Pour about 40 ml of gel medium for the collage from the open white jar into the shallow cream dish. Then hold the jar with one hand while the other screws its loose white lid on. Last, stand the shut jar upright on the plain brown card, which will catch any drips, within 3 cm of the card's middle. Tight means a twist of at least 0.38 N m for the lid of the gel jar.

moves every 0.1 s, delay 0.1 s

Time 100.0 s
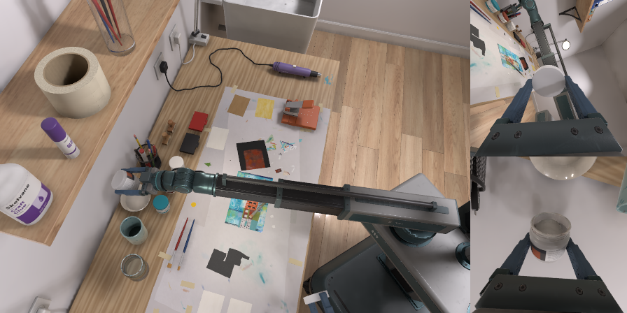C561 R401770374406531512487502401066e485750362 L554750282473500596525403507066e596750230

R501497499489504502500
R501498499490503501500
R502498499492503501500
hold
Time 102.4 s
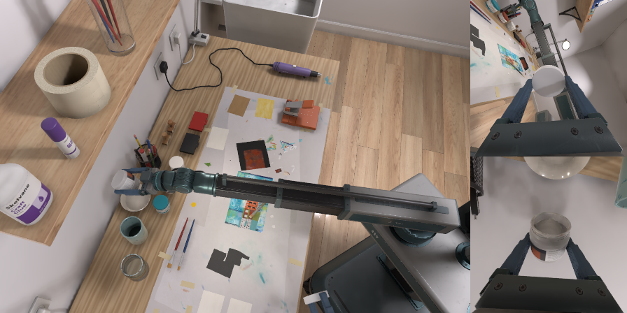C561 R401770374406531512487500401066e485750362 L554750282473500596525403507066e596750230

hold
hold
hold
R501497500495502501500
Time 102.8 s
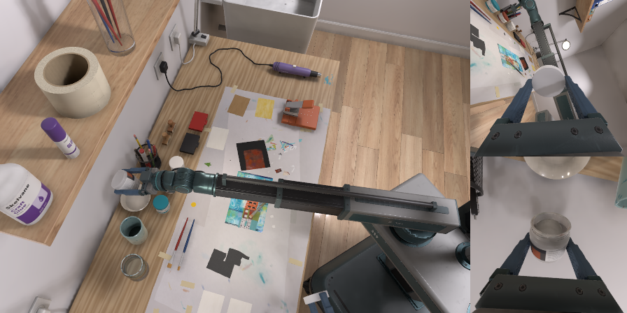C561 R401770374406531512487500401066e485750362 L554750282473500596525403507066e596750230

R501497500490504501500
R502497500490504501500
R502497500492503501500
hold
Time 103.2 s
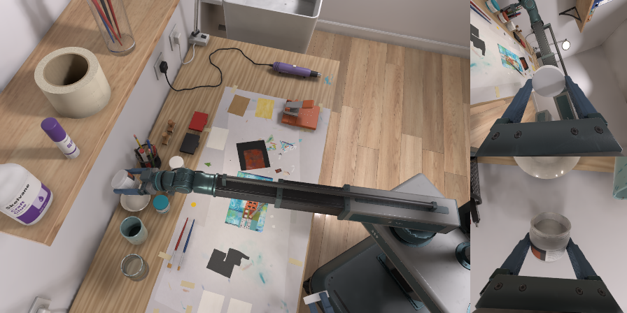C561 R401770374406531513483487402066e485750362 L554750282473500596525403507066e596750230

hold
R501498499503499500500
R501498499506498499500
R501497500509497499500
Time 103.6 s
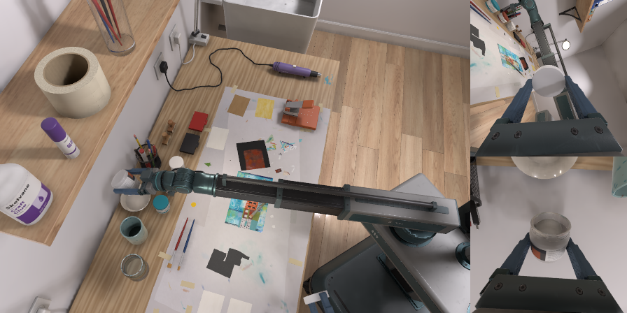C561 R401770374406532513483490402066e485750362 L554750282473500596525403507066e596750230

R501497500511496499500
R502497500512496499500
R502498500512496498500
R501498500510496499500
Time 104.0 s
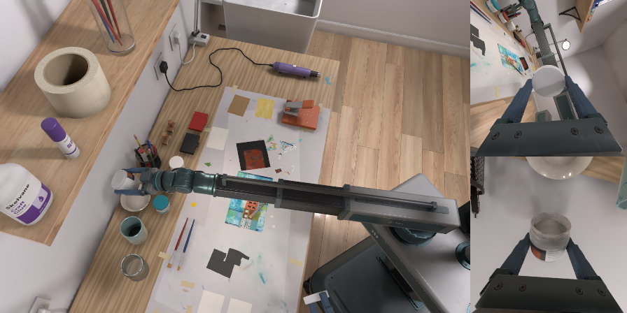C561 R401770374406531513489507401066e485750362 L554750282473500596525403507066e596750230

R501497500508497499500
hold
hold
R501497499497501500500
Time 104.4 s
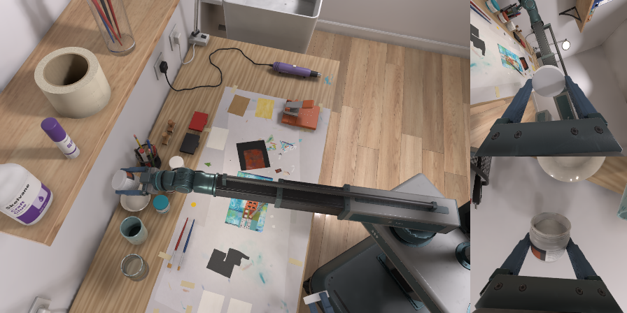C561 R401770374406531512492514401066e485750362 L554750282473500596525403507066e596750230

R501497499494502501500
R501497499491503501500
R501497500489504502500
R501498500488504502500
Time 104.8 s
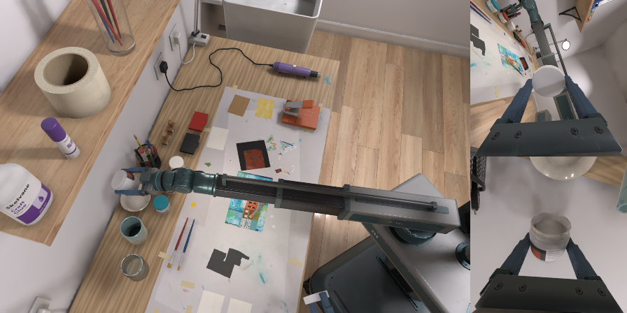C561 R401770374406531513487502401066e485750362 L554750282473500596525403507066e596750230

R502498500488504502500
R502497500490503501500
R502497500492503501500
hold
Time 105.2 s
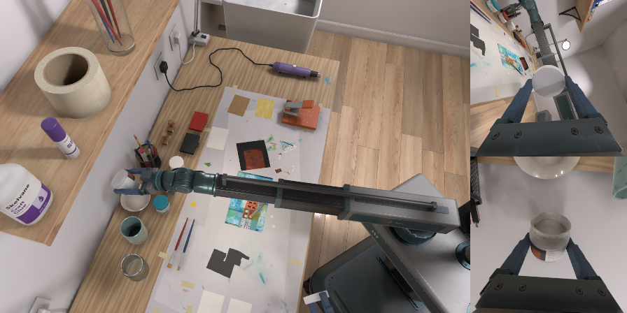C561 R401770374406531513483487402066e485750362 L554750282473500596525403507066e596750230

R501497499
R501497499503499500500
R501497499506498499500
R501497500509497499500
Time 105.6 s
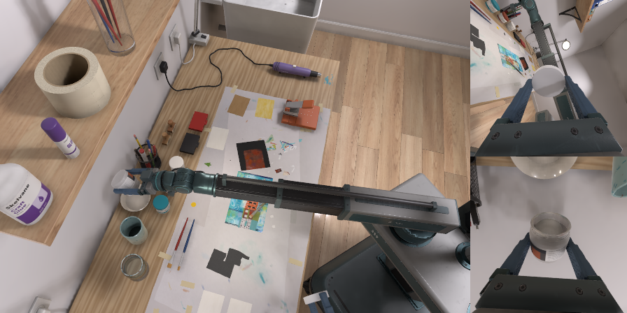C561 R401770374406531513483490402066e485750362 L554750282473500596525403507066e596750230

R501497500511496499500
R501497500512496498500
R502498500512496498500
R502498499510496499500
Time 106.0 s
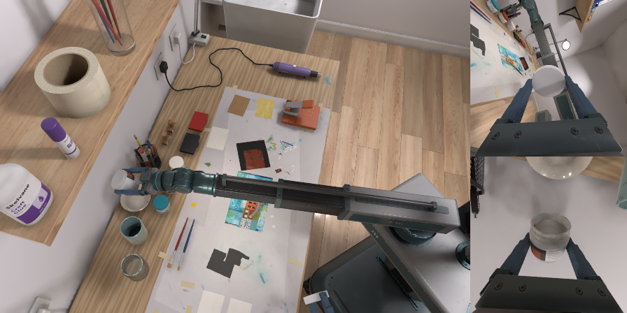C561 R401770374406531513489507401066e485750362 L554750282473500596525403507066e596750230

R501497500508497499500
R501497500
hold
R502497499497501500500
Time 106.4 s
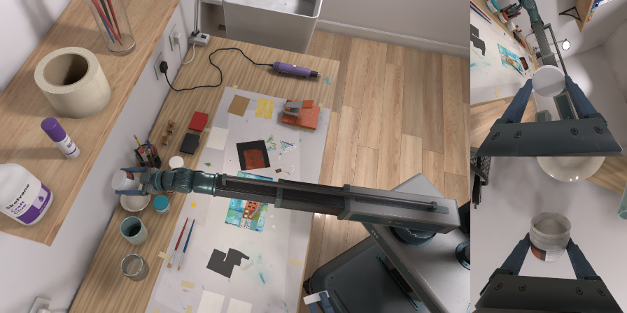C561 R401770374406531512492514401066e485750362 L554750282473500596525403507066e596750230

R501497500494502501500
R501497500491503501500
R501497500489504502500
R502497500488504502500
